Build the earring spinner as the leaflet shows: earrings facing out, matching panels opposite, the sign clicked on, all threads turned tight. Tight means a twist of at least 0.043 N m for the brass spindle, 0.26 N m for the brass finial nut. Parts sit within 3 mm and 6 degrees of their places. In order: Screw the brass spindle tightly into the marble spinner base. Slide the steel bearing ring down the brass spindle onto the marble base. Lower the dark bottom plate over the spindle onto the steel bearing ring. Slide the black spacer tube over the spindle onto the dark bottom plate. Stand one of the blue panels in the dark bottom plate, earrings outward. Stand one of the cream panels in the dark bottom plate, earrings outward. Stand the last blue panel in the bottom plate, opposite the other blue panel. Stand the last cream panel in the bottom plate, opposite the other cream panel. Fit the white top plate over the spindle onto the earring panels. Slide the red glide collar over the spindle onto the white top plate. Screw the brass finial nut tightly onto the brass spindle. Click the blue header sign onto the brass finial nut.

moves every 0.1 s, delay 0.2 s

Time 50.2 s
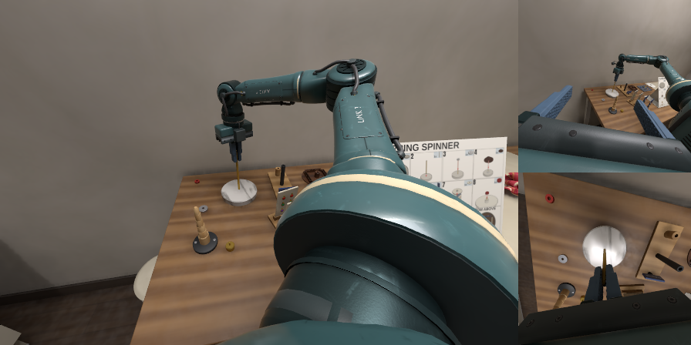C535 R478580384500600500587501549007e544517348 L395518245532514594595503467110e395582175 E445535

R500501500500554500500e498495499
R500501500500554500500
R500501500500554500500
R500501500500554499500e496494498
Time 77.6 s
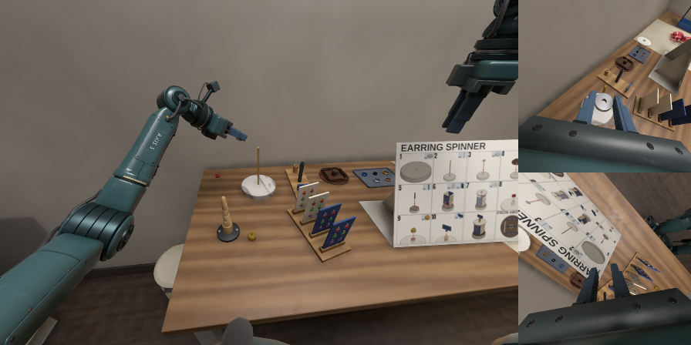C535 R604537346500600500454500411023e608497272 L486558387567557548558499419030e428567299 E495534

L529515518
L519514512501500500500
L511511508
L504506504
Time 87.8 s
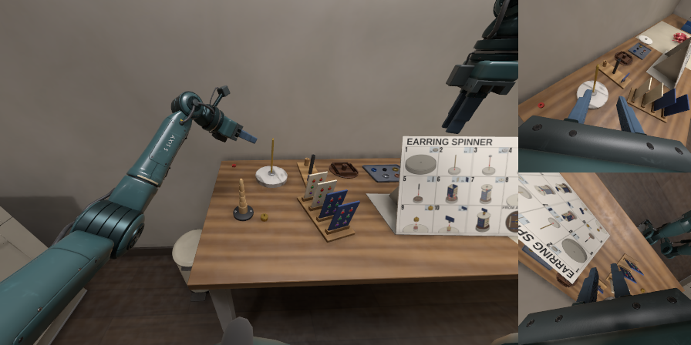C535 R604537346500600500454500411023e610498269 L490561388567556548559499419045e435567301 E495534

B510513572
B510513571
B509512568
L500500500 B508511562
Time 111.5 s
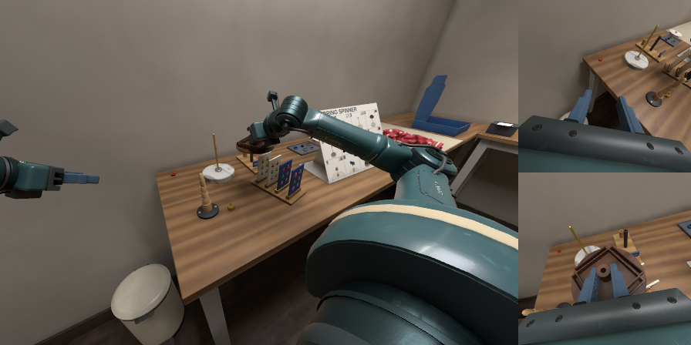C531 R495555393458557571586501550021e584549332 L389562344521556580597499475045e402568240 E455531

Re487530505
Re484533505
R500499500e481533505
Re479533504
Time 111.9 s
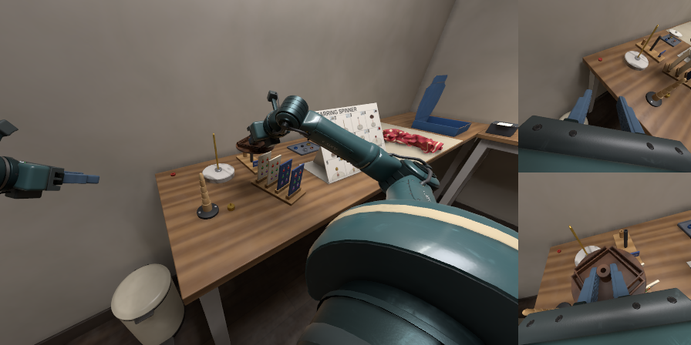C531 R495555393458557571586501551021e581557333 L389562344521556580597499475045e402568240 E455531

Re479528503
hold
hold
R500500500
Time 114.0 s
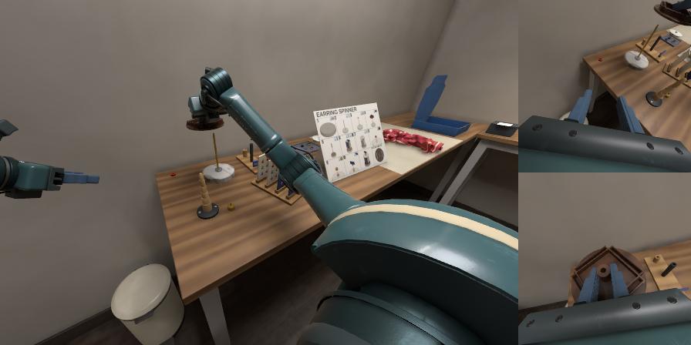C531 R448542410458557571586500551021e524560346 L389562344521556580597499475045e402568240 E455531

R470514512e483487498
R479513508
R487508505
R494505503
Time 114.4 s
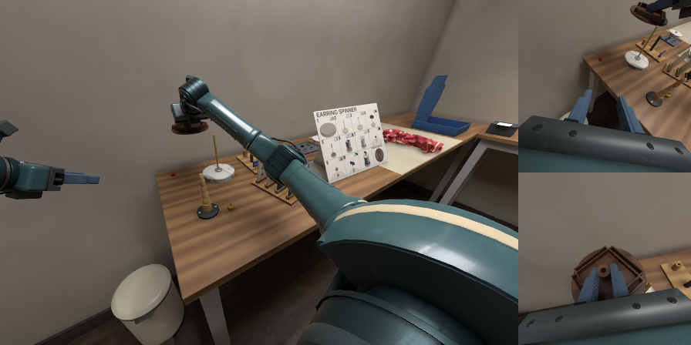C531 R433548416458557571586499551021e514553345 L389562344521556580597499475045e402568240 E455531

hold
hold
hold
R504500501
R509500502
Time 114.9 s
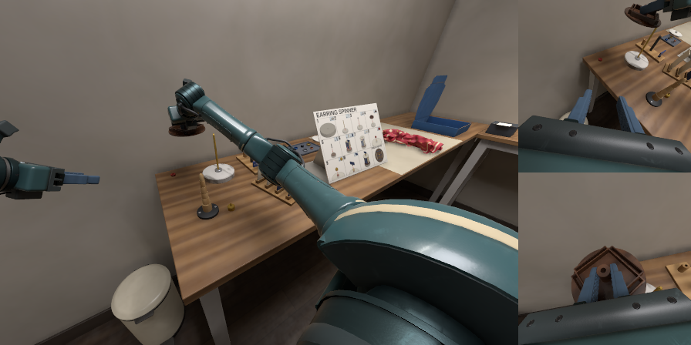C531 R430549417457556571586500552021e512553345 L389562344521556580597499475045e402568240 E455531

R516500503499500500500
R521500504
R524500505499500499500
R526501506499500499500
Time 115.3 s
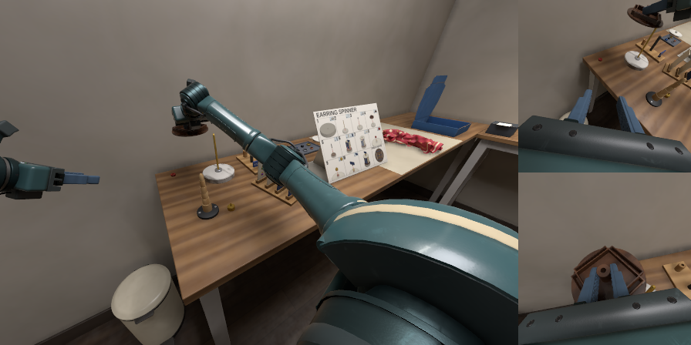C531 R434549418457557571586500552021e515554345 L389562344521556580597499475045e402568240 E455531

R526501506499500500500
R525501506499500500500
R522501505
R517501503
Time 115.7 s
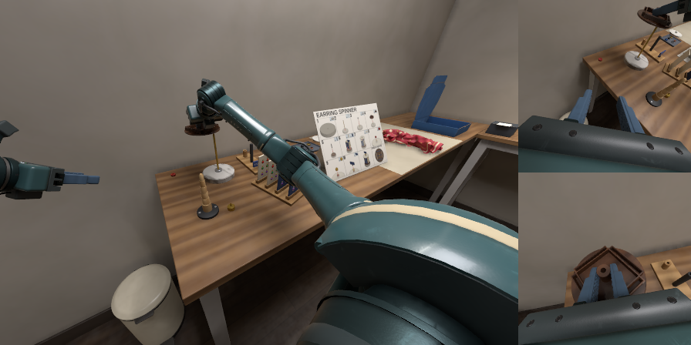C531 R445550420458558570586500552021e524555347 L389562344521556580597499475045e402568240 E455531

R510504502499500500500
R505506501
R501508501
R500508500
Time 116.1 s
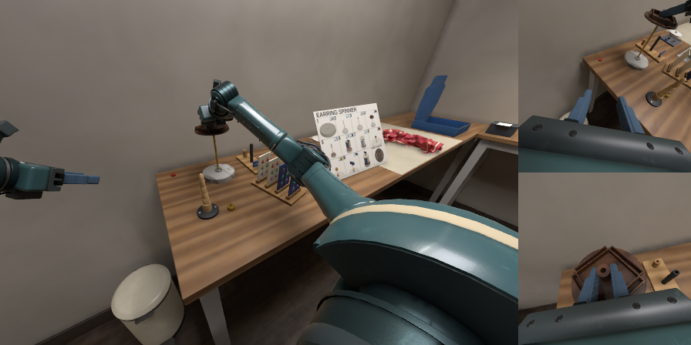C531 R453551422458559569586501552021e530556348 L389562344521556580597499475045e402568240 E455531

R500509500
R500509500
R500506500
R500504500
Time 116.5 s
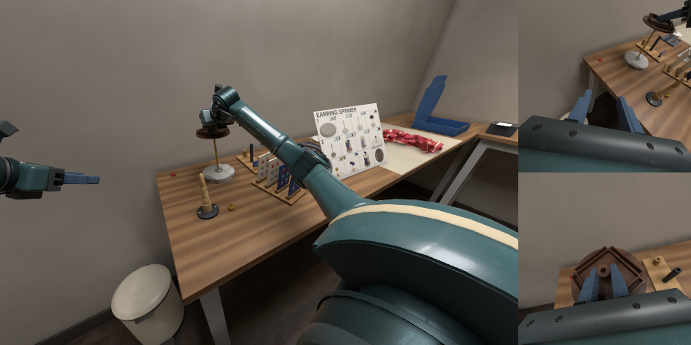C531 R453554422458559569586501552021e531558348 L389562344521556580597499475045e402568240 E455531

hold
hold
hold
R500504499
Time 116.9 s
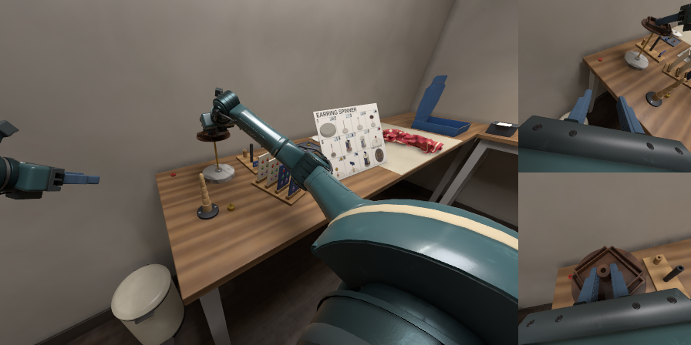C531 R453556422458559569586501552021e532559347 L389562344521556580597499475045e402568240 E455531

R500510499
R500519500
R500525500
R500529499
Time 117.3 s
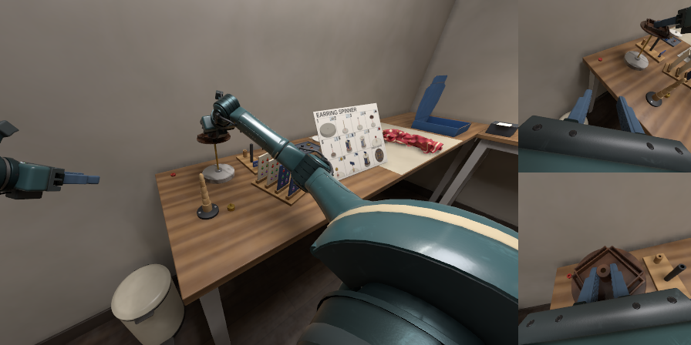C531 R453559422458559569586501552021e532560347 L389562344521556580597499475045e402568240 E455531

R500531499
R500533499
R500533499
R500532499
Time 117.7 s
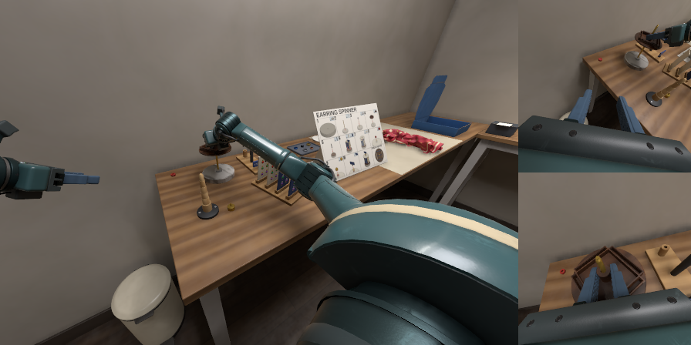C531 R453574422458558569586501551021e536567346 L389562344521556580597499475045e402568240 E455531

R500531499
R500529499
R500525499
R500519499
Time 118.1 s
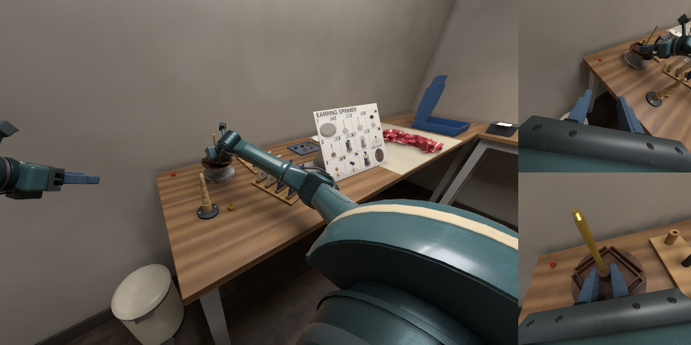C531 R453586422458558570586501551021e537571344 L389562344521556580597499475045e402568240 E455531

R500513499
R500507499
R500504499
hold
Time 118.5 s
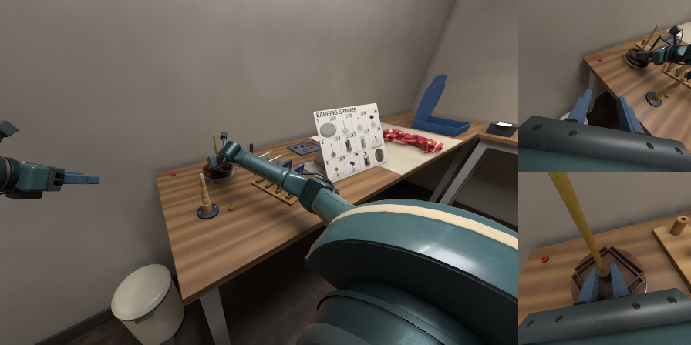C531 R453594422458558570586501551021e538575343 L389562344521556580597499475045e402568240 E455531

hold
R500503499499500500515
hold
hold
hold
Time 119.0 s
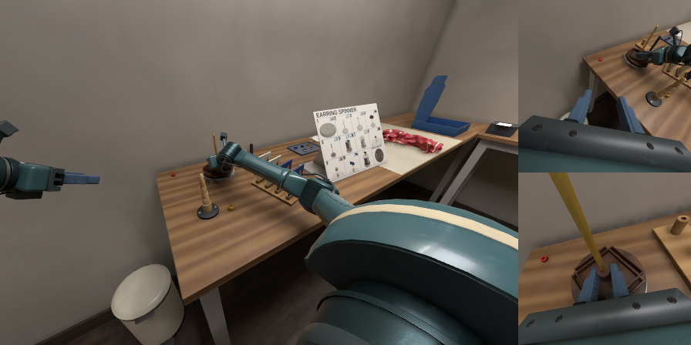C531 R453594422458558570586501551025e538575343 L389562344521556580597499475045e402568240 E455531

hold
hold
R502500498
R504497496
R506492492
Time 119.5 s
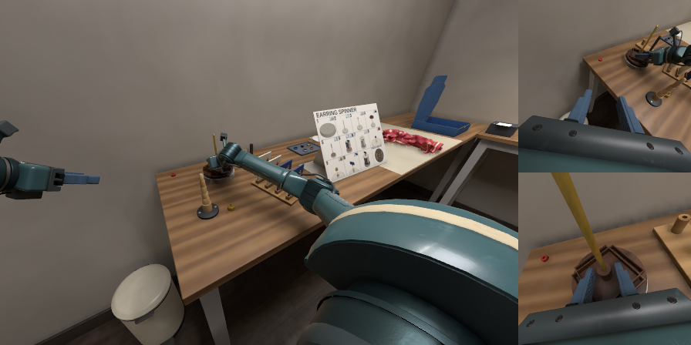C531 R453594422458558569586501551036e538575343 L389562344521556580597499475045e402568240 E455531

R509487489500500500503
R512480489499502500500
R514474493498504499500
R517469500497505498500
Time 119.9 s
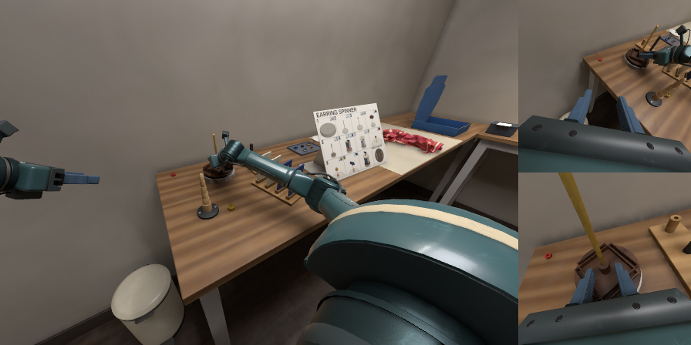C531 R457589417459559570586501550039e543574343 L389562344521556580597499475045e402568240 E455531

R521467508496507498500
R526471516495509498500
R531479522494510498500
R535491525494510498500
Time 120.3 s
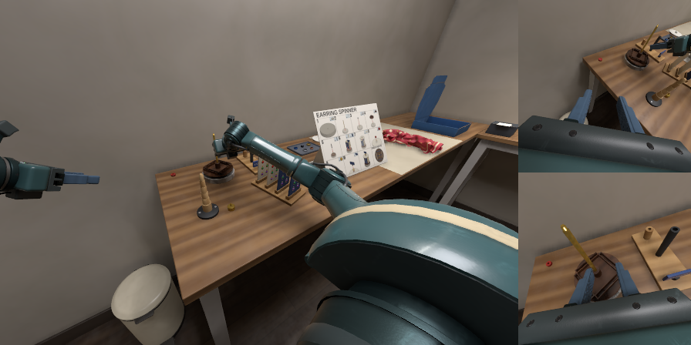C531 R465577419466563570590501543039e544569345 L389562344521556580597499475045e402568240 E455531

R538501527495509498500
R536512525495509498500
R531520521495509497500
R524526516496508498500
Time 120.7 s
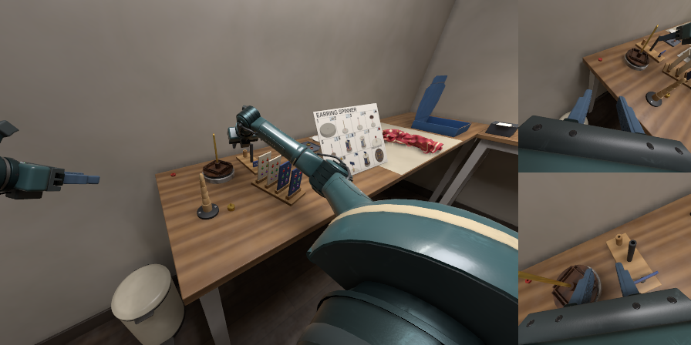C531 R480574430478570568596502529039e544564346 L389562344521556580597499475045e402568240 E455531

R517528512497507498500
R512523508497506498500
R506515504
R503507501500501500500
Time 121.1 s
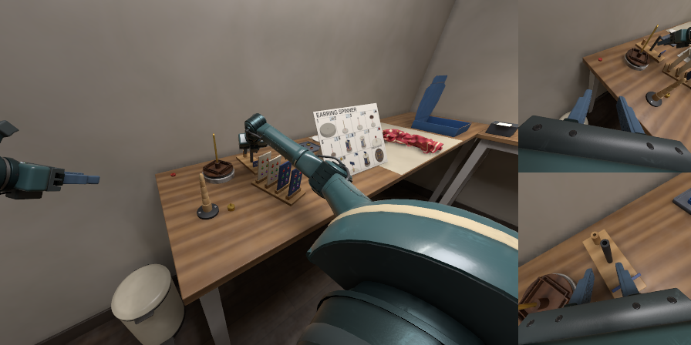C531 R490585436488575565598500518039e544564346 L389562344521556580597499475045e402568240 E455531

hold
hold
hold
R499501503
R499502507
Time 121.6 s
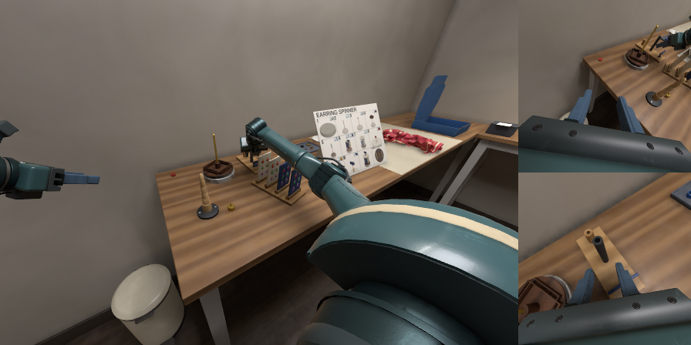C531 R491588437489575565599500516039e544565346 L389562344521556580597499475045e402568240 E455531

R498504512
R498506516
R497507516
R498506515
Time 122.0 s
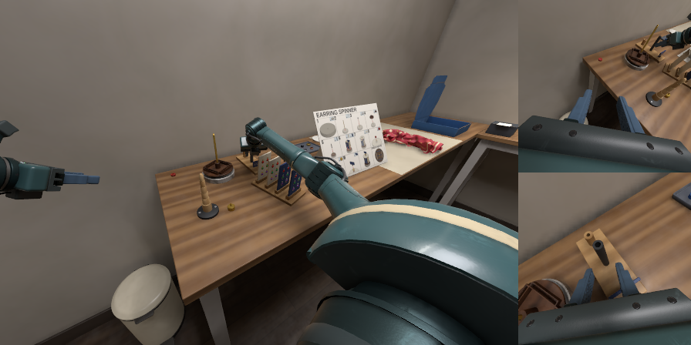C531 R491589440489575565599500516039e541565346 L389562344521556580597499475045e402568240 E455531

R498505513
R498504511
R499503507
R500501504
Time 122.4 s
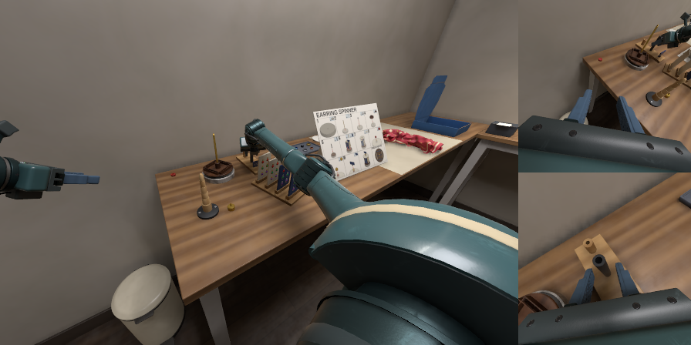C531 R490592447489575565599500516039e533562347 L389562344521556580597499475045e402568240 E455531

R500501502
hold
hold
R500500500500500500461
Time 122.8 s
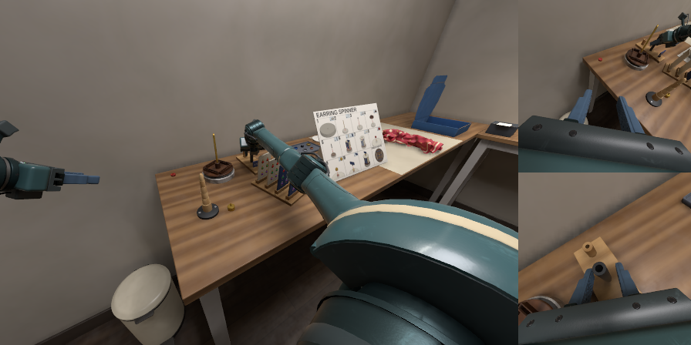C531 R489593449489575565599500516039e530561347 L389562344521556580597499475045e402568240 E455531

hold
hold
hold
hold
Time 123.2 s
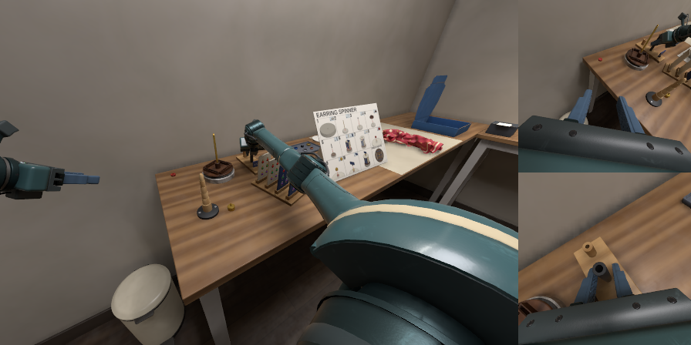C531 R489593449489575565599500516023e530561347 L389562344521556580597499475045e402568240 E455531

hold
R500499500
R500496500
R500492500
R500486500
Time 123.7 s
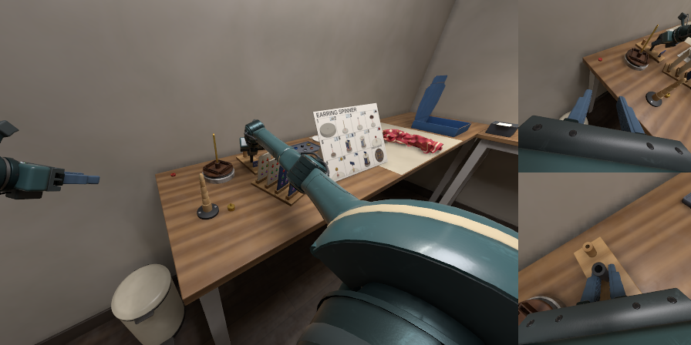C531 R489593449489575565599500516015e530561347 L389562344521556580597499475045e402568240 E455531

R500480500
R500475500
R500473498
R501474491500499500500
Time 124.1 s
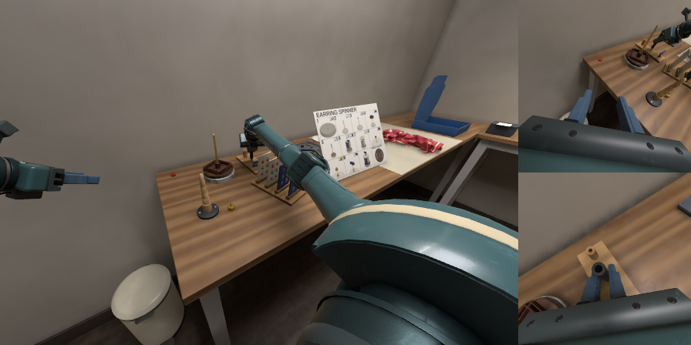C531 R489587449489575565599500516015e530558347 L389562344521556580597499475045e402568240 E455531

R501477482500498500500
R502481471500496500500
R501483461500495500500
R496483457499494500500
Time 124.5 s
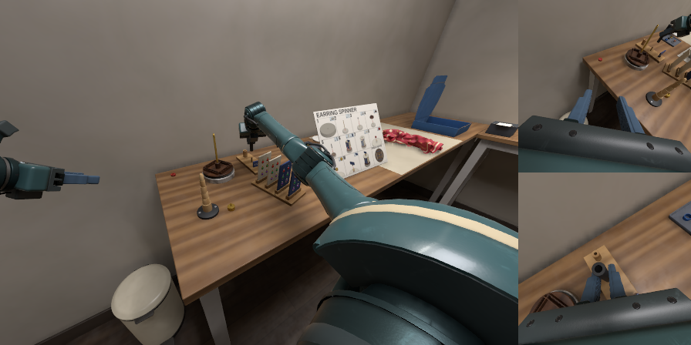C531 R490576445488575565598500518015e534556348 L389562344521556580597499475045e402568240 E455531

R488482458499493500500
R478480464499493500500
R470478469499493500500
R463475472500493500500
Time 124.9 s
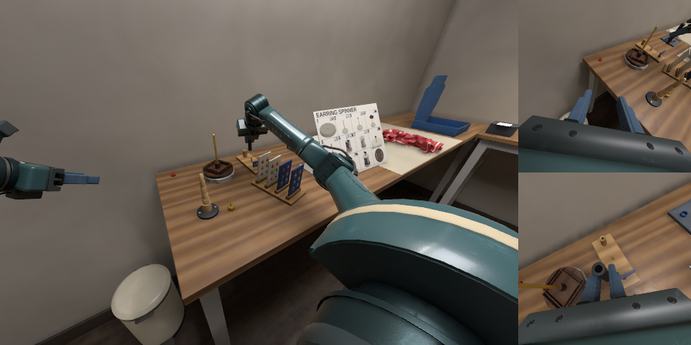C531 R488567427483575564596500527015e547559347 L389562344521556580597499475045e402568240 E455531

R461474475500493500500
R460475480500493501500
R459477486500493501500
R458479497500493500500
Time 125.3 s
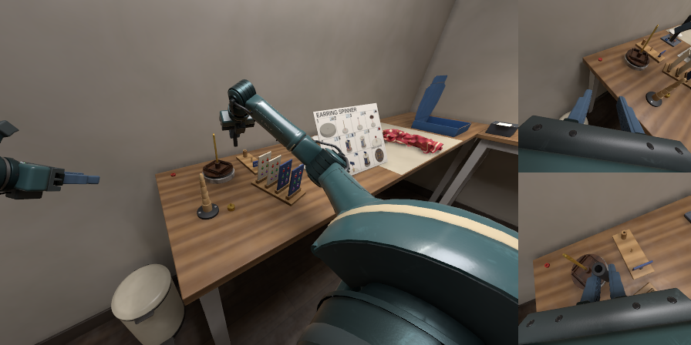C531 R473557415476575562593500537015e540556348 L389562344521556580597499475045e402568240 E455531

R457482507501493500500
R460485514501494500500
R465488517501495500500
R475492514501496500500
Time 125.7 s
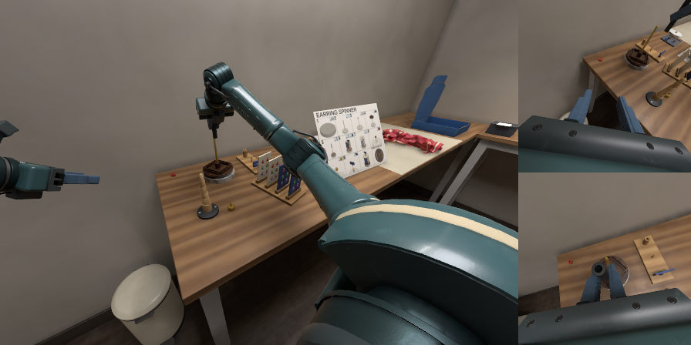C531 R455548413469575558589500546015e524549348 L389562344521556580597499475045e402568240 E455531

R485495509
R493498505
hold
R500500500500499500500
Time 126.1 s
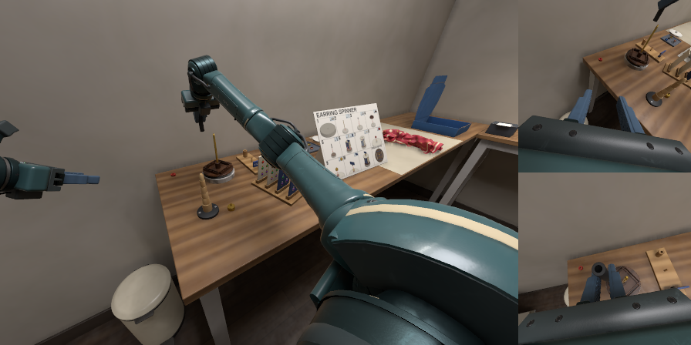C531 R443544418466575557586500551015e511541345 L389562344521556580597499475045e402568240 E455531

hold
hold
R504501502
R508501504
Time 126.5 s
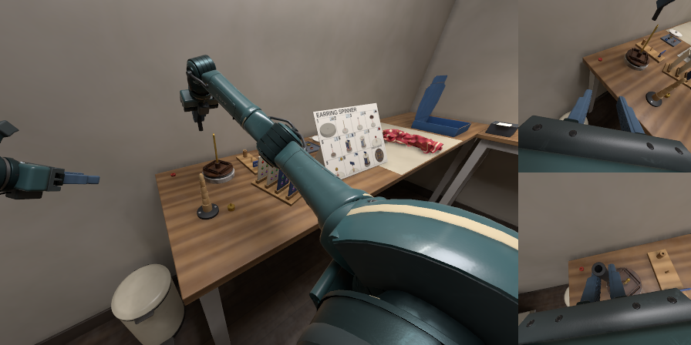C531 R442544418466575557585500552015e510540344 L389562344521556580597499475045e402568240 E455531

R514501506499500501500
R519501507
R519501507499500500500
R516503506499501500500
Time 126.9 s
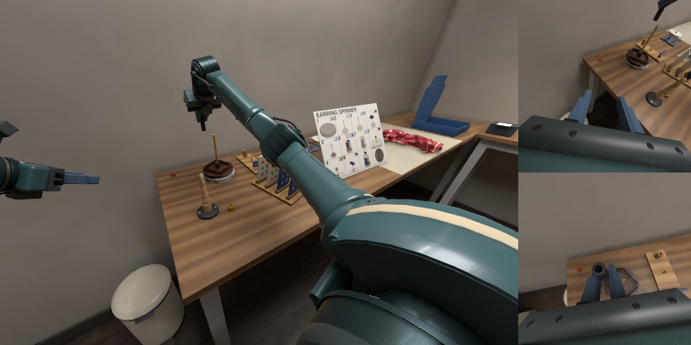C531 R446544420465575556585500552015e513541345 L389562344521556580597499475045e402568240 E455531

R509504503
R504506501
R501507501
R501509501
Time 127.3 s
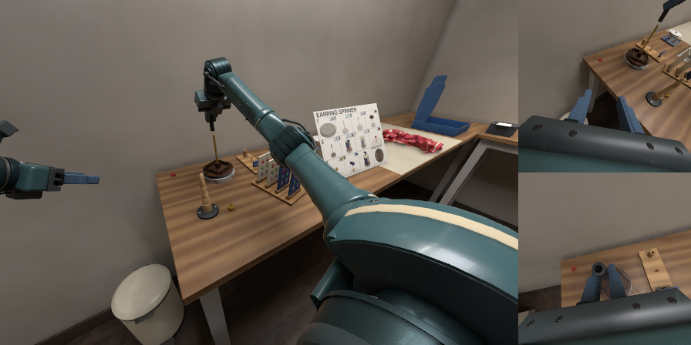C531 R452545422465575556586501551015e517542347 L389562344521556580597499475045e402568240 E455531

R501510500
R500509500
R499506500
R500505500
